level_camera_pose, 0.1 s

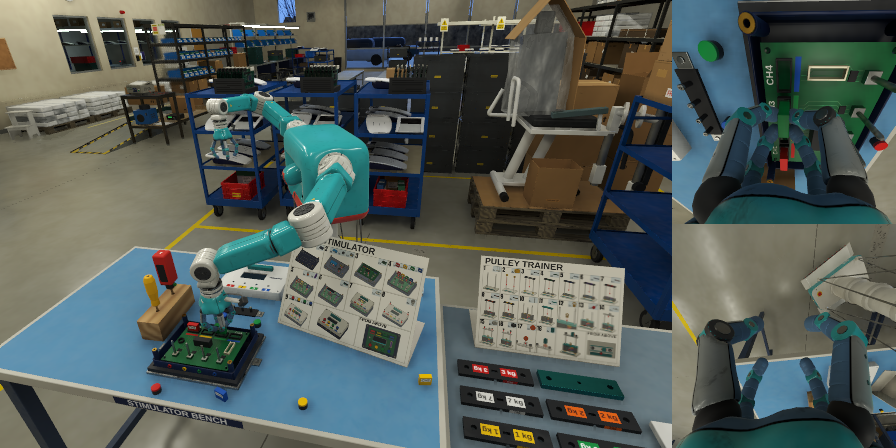R -515 477 1651, 1 100 0, 43 0 -90, 61, tips 0 -37 123, 37 0 123, 0 37 123, -37 0 123. L -349 733 811, -1 100 5, 54 5 -84, 13, tips 0 12 121, 14 0 122, 0 -14 122, -14 0 122. Base. Camera 800, -1 45 89, 100 2 0
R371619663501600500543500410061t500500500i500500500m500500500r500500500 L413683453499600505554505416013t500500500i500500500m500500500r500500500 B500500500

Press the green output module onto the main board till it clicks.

Ri500500501r499500500 L413684453499600505554505416000t500473479i461500462m500539462r539500461
